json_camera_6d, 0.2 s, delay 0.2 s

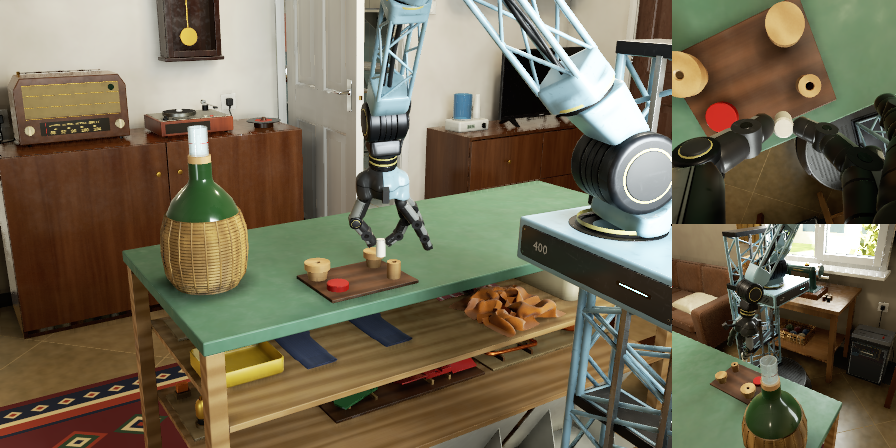R 100 30 1560, 1 86 51, 100 -4 5, 16, tips 0 -22 175, 30 96 176, 0 18 177, -30 99 175. Base. Camera 612, -1 -95 -30
{"arm": {"position": [0.100, 0.030, 1.560], "rotation": [-0.062, -0.504, 0.862, 0.998, -0.040, 0.048], "gripper": 0.016, "thumb": [0.000, -0.022, 0.175], "index": [0.030, 0.096, 0.176], "middle": [0.000, 0.018, 0.177], "ring": [-0.030, 0.099, 0.175]}, "base": [0.000, 0.000, 0.000]}

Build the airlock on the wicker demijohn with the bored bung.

{"arm": {"position": [0.049, -0.045, 1.541], "rotation": [-0.243, -0.425, 0.872, 0.966, -0.025, 0.258], "gripper": 0.002, "thumb": [0.000, -0.013, 0.172], "index": [0.030, 0.095, 0.176], "middle": [0.000, 0.006, 0.172], "ring": [-0.030, 0.099, 0.175]}, "base": [0.000, 0.000, 0.000]}
